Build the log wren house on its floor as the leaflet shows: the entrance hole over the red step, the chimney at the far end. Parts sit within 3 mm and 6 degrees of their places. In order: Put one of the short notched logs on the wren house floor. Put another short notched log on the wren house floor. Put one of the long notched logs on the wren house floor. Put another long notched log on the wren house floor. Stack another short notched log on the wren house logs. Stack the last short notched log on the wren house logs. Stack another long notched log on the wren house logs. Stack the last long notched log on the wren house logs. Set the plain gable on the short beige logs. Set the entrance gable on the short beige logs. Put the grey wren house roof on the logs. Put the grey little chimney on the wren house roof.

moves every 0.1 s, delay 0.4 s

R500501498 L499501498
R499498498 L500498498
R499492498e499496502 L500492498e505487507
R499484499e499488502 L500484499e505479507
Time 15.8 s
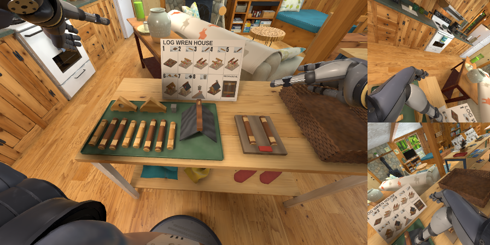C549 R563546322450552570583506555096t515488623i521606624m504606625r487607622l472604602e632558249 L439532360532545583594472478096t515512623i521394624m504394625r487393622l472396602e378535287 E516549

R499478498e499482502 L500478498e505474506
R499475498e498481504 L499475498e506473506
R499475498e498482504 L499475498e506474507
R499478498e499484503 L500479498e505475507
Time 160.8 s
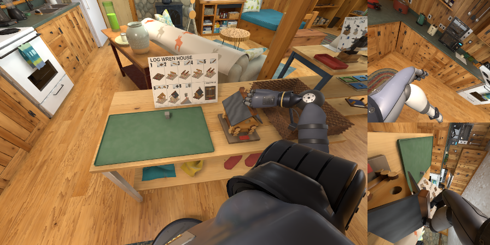C549 R577610376490553584401500488008t516530624i516561625m507545562r490543556l478542551e596618268 L357533256454545577574472561096t515512623i521394624m504394625r487393622l472396602e377542159 E464548

R499503496
R500502494
R500501495497500500500
R499502498493500499500
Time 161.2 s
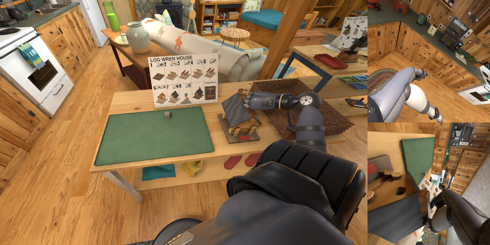C549 R577613376489552584401501486008t516530624i516561625m507545562r490543556l478542551e595619267 L357533256454545577574472561096t515512623i521394624m504394625r487393622l472396602e377542159 E464548

R499502500493500499500
R499502501495500499500
R499502500
R499501499
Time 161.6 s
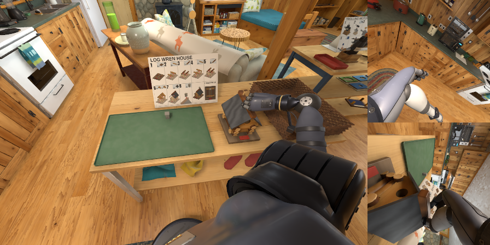C549 R577614376489555583401501486008t516530624i516561625m507545562r490543556l478542551e596619266 L357533256454545577574472561096t515512623i521394624m504394625r487393622l472396602e377542159 E464548

R499500498500500501500
hold
hold
R499500498500500500500t501517495i503483494
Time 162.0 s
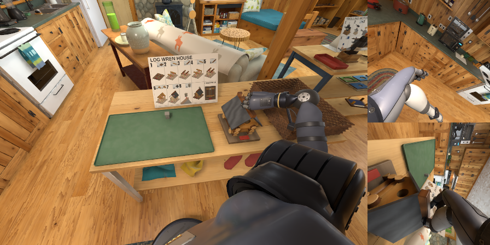C549 R577616376490561579401502486008t516530624i516561625m507545562r490543556l478542551e598616269 L357533256454545577574472561096t515512623i521394624m504394625r487393622l472396602e377542159 E464548

Rt500506499i501494499
Rt500499500i500501500
Rt500498500i499502500
Rt500497499i500503499
Rt500496500i500503500
Rt500491500i500511500m500499505r500498504l500498504
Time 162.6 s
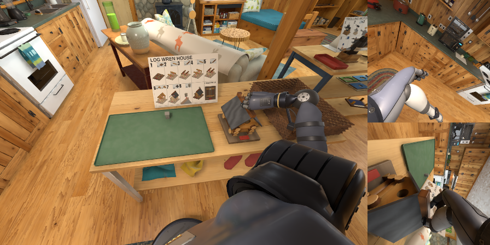C549 R577616377490561579401501486009t516529624i516562626m507545562r490543556l478542551e598616269 L357533256454545577574472561096t515512623i521394624m504394625r487393622l472396602e377542159 E464548

R499498498t500493500m500499506l500499503
R498489498m500500506r500498507l501498505
R495478498i500502500m499500506r500500504l500500503
R486468499m499500506r500500504l500500503
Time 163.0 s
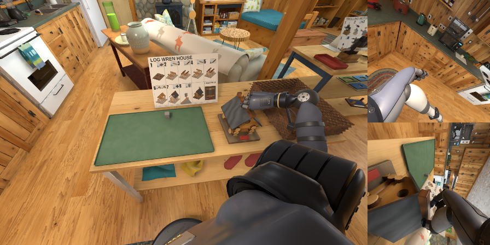C549 R577616377490561579401501486015t516525624i516566626m507545563r490543556l478542551e598616269 L357533256454545577574472561096t515512623i521394624m504394625r487393622l472396602e377542159 E464548

R475464501l500500502
R462471504m500500502r500500502
R452483506r500500502l501500501
R448496506501500501500l501500501
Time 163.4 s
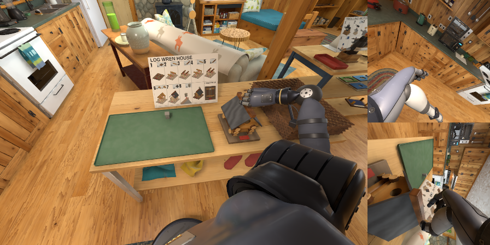C549 R576610377490561579401501487025t516519624i515575626m506544571r490541563l478540557e599615271 L357533256454545577574472561096t515512623i521394624m504394625r487393622l472396602e377542159 E464548

R448505505r500499501
R448512505l500499501
R448515505
R449519505501500500500
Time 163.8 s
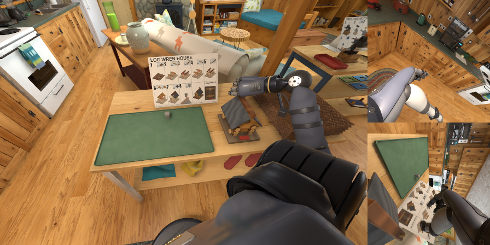C549 R559599380490561579401501487025t516519624i516575626m506543574r490541565l479540558e601611279 L357533256454545577574472561096t515512623i521394624m504394625r487393622l472396602e377542159 E464548

R450521505
R450523505
R451524505501499501500
R451526504
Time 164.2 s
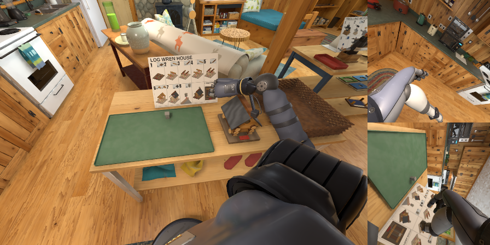C549 R537604383490560579401501487025t516519624i516575626m506543574r490540566l479539559e598611286 L357533256454545577574472561096t515512623i521394624m504394625r487393622l472396602e377542159 E464548

R452528504501500500500
R452529504501500500500e462517517
R452530504e460517514
R452530503e460514512
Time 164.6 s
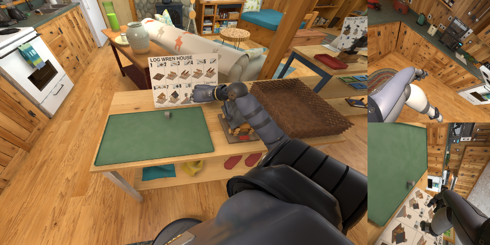C549 R516614387490559580401500487025t516519624i516575626m506543574r490540566l479539560e592613293 L357533256454545577574472561096t515512623i521394624m504394625r487393622l472396602e377542159 E464548

R453531503e461511511
R456532503501499500500
R461530502
R470525500
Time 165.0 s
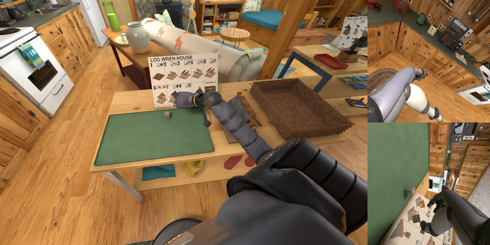C549 R497625390490559580401500488025t516519624i516575626m506543574r490540566l479539560e577621298 L357533256454545577574472561096t515512623i521394624m504394625r487393622l472396602e377542159 E464548

R480519498
R490511497
hold
hold
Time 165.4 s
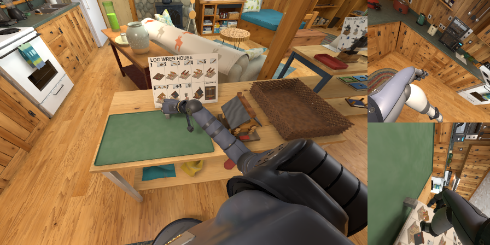C549 R480637393490558581401500488025t516519624i516575626m506543574r490540566l479539560e561627299 L357533256454545577574472561096t515512623i521394624m504394625r487393622l472396602e377542159 E464548

hold
hold
hold
R498501496
R498502496
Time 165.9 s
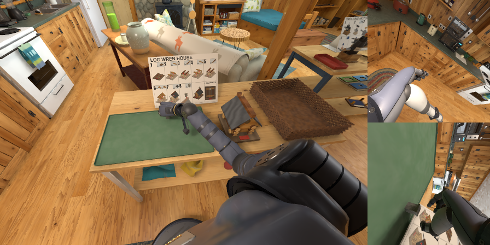C549 R477641393490558581401500487025t516519624i516575626m506543574r490540566l479539560e557628299 L357533256454545577574472561096t515512623i521394624m504394625r487393622l472396602e377542159 E464548

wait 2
R498500497
hold
R498503497
R498509497
R497514496
R497515496
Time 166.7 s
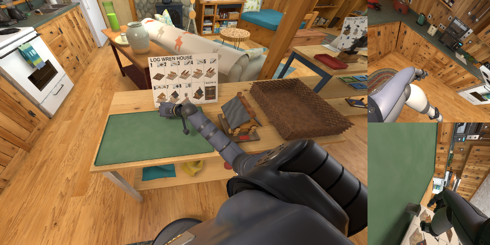C549 R477641393490558581401500487025t516519624i516575626m506543574r490540566l479539560e557628299 L357533256454545577574472561096t515512623i521394624m504394625r487393622l472396602e377542159 E464548

R498515496
R498513496
R498509496
R498507496
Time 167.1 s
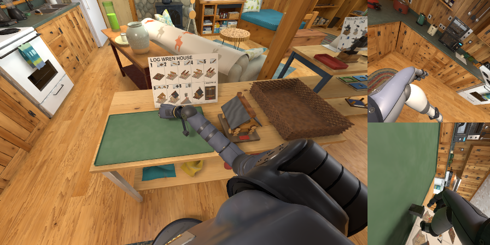C549 R476645393490558581401500487025t516519624i516575626m506543574r490540566l479539560e557628298 L357533256454545577574472561096t515512623i521394624m504394625r487393622l472396602e377542159 E464548

R498504497
hold
hold
R498500496
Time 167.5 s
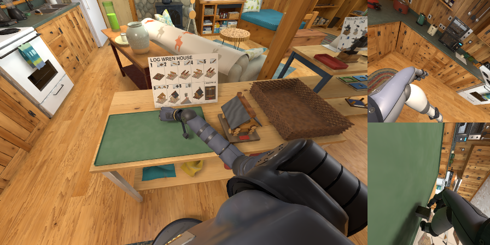C549 R476650393490558581401500488025t516519624i516575626m506543574r490540566l479539560e557629297 L357533256454545577574472561096t515512623i521394624m504394625r487393622l472396602e377542159 E464548

hold
Rt499508501i499491500
Rt500511501i500487500
Rt500511500i501487500
Rt500506500i501493500
Rt500500499
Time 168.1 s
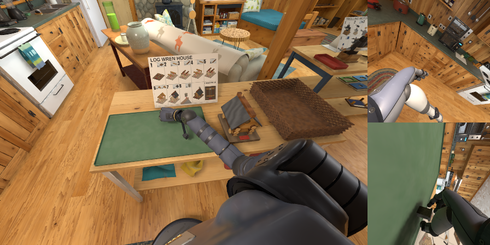C549 R476651393490558581401500488025t516519624i515574626m506543574r490540566l479539560e557629297 L357533256454545577574472561096t515512623i521394624m504394625r487393622l472396602e377542159 E464548

Rt500505498i500493497r500500499
Rt501511497i501488496m500500497r500500497l501501498
Rt501516496i502486495
Rm500500497r500500497l501500497
